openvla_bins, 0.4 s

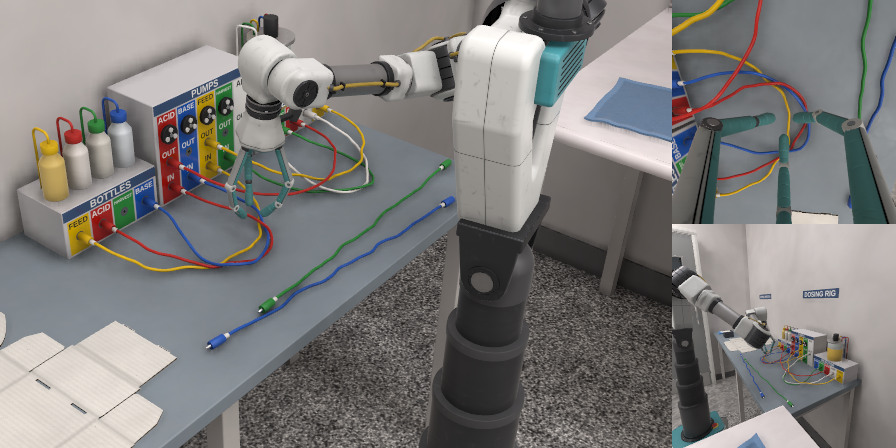R -150 -29 1715, -14 78 61, 30 62 -73, 29, tips 0 -21 200, 18 10 199, -18 10 200. Base. Camera 1795, 3 -83 -55

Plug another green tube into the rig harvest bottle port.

161 155 110 128 84 86 42 128 128 128 128 128 128 128 128 128 128 128 128
